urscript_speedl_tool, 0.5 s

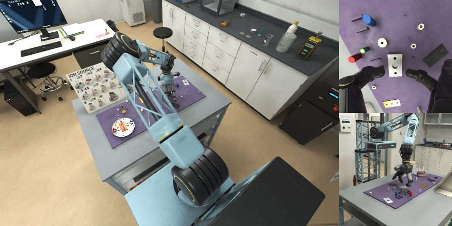R -20 857 875, 0 100 0, 27 0 -96, 48, tips 0 -37 158, 30 123 159, 0 34 160, -30 125 157. Base. Camera 913, 0 80 61, 100 0 0

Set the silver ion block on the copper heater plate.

speedl(in_tool([-0.001, 0.001, 0.058, 0.00, 0.00, 0.00]), a=5)
rq_move(174)
set_thumb([0.000, 0.000, 0.000])
set_index([0.000, 0.000, 0.000])
set_middle([0.000, 0.000, 0.000])
set_ring([0.000, 0.000, 0.000])
set_base([0.000, 0.000, 0.000])
